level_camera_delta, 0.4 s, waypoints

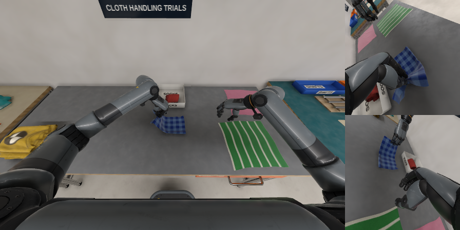R 286 500 379, 1 100 -1, -80 1 60, 34, tips 17 22 123, 26 72 125, 6 72 125, -15 72 121. L -80 550 429, -26 96 1, -96 -26 3, 0, tips 15 -37 124, 24 -50 125, 6 -49 125, -13 -48 121. Base. Head 0 52. Camera 1461, 0 79 62, 100 0 0

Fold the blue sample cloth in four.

R500500500500500500499t500500500i500500500m500500500r500500500 L520495500501499508500t508461480i498521489m500513493r500500500 B500500500 E500500
